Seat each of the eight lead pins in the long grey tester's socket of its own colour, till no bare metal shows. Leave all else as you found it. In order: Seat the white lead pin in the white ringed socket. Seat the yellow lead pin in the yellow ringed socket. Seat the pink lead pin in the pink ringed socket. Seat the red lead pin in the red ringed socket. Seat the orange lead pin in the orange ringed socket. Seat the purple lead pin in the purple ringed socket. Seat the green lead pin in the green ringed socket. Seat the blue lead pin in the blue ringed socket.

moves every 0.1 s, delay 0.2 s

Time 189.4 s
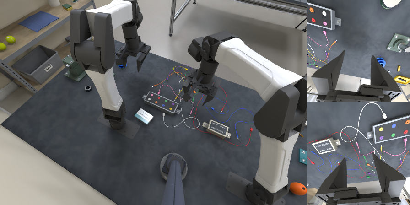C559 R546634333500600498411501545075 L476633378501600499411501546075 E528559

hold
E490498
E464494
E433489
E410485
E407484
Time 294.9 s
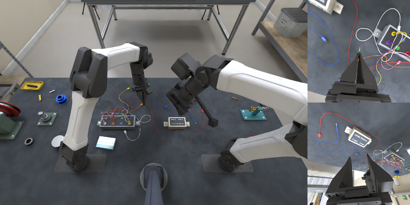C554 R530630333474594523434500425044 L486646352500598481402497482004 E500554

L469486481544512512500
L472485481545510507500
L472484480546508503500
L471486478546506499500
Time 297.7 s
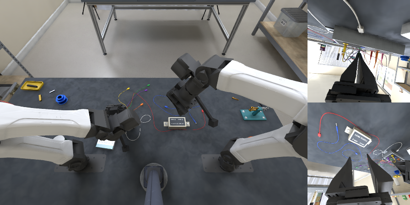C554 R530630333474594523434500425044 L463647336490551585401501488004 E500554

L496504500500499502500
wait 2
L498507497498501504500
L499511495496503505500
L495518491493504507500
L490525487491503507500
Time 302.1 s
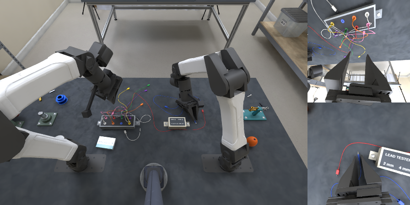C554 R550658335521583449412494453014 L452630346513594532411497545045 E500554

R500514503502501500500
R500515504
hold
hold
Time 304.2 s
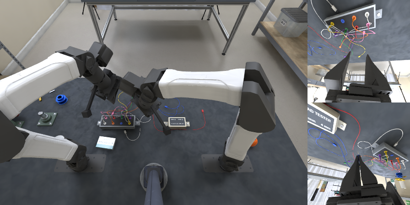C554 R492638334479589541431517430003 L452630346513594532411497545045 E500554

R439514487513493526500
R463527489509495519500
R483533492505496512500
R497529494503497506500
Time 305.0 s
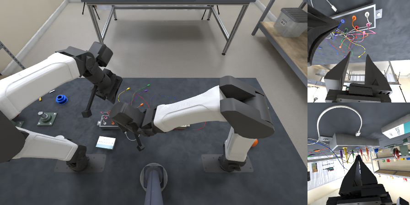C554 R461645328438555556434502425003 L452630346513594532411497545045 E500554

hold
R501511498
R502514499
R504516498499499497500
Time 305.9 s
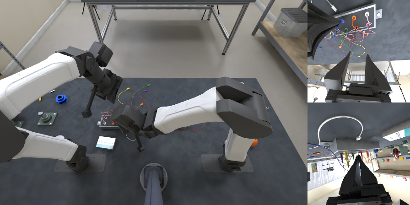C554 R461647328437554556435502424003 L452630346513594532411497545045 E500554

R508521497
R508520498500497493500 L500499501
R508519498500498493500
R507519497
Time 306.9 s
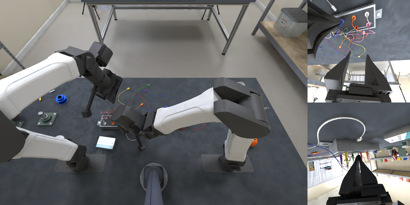C554 R461648329437554556436504423003 L451630346513594532411497545045 E500554

R536560485491498480500
R542567483491498477500
R543568484491498475500
R544567485
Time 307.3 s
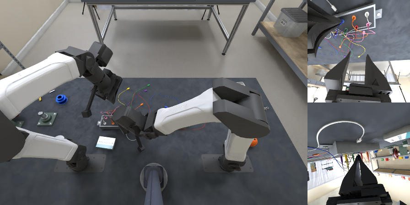C554 R461649328436553555436502424003 L451630346513594532411497545045 E500554

hold
hold
R521533491495499487510
R502507497499500498509
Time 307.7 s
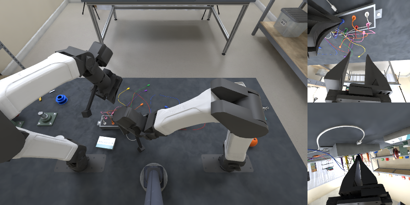C554 R461650328436553555435502424003 L451630346513594532411497545045 E500554

R497499499500500501500
R496499498
hold
R497501498499499501500
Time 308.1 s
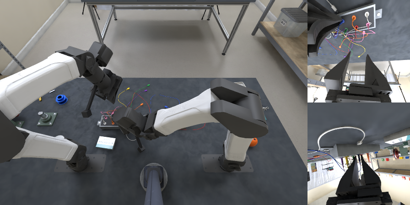C554 R461649329436553556435502424012 L451630346513594532411497545045 E500554

hold
hold
hold
R498488496500500501500 L492500498500496500500
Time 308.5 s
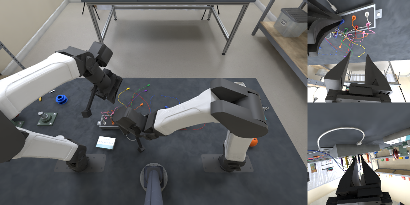C554 R461649328436553556435501424012 L451630346513594532411497545045 E500554

R500474495 L481501495500491501500
R507457496499500499500 L466502490500483501500
R517445500498500496500 L452504484499477501500
R538451502496500490500 L438503481499471501500
R561468503493500484532 L431503480499467501500
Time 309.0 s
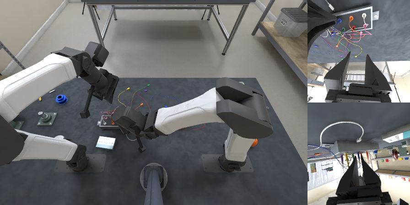C554 R463643328438556555435503424012 L445630345509594534406496534045 E500554

R581485506490501480500 L432502482499468500500
R588492508488501480500 L439502484499472499500
R589490509486501482500 L454501484499478499500
R589489510484501483500 L468501482499483499500
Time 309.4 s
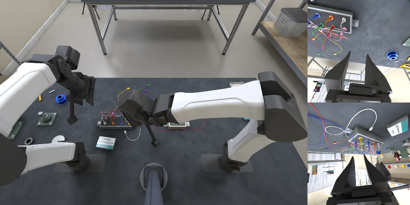C554 R483633329450570550436508424044 L422631340495594535400496498045 E500554

R585491510484501485500 L481501482498488499500
R575493508484501488500 L491501485498492500500
R560491505487501493500 L497502490499496500500
R545490503489501496500
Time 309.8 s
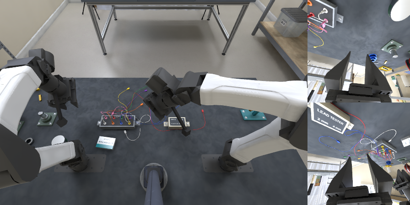C554 R512631333466587537436508423044 L411630336488594533403496478045 E500554

R530492501492501498500
R517495501494501499500
R508497500496500500500
hold
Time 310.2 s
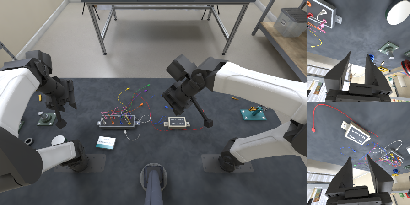C554 R527631334473593525435501424044 L411630335488594533403496476045 E500554

hold
R500497502500500500500
hold
hold
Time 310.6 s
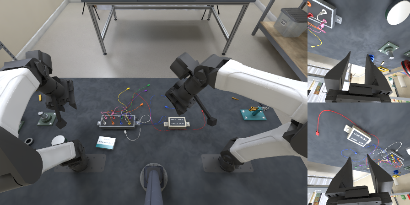C554 R528630334473594522435500424044 L411630335488594533403496476045 E500554

hold
hold
hold
hold
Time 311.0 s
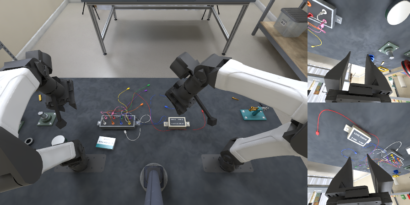C554 R528630334473594523435500424044 L411630335488594533403496476045 E500554

hold
hold
hold
hold
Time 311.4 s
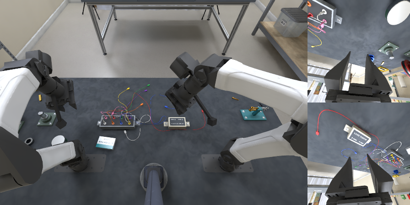C554 R528630334473594523435500424044 L411630335488594533403496476045 E500554

hold
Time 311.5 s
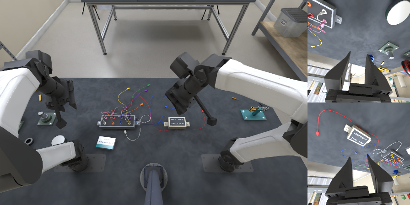C554 R528630334473594523435500424044 L411630335488594533403496476045 E500554

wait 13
L500501497
done
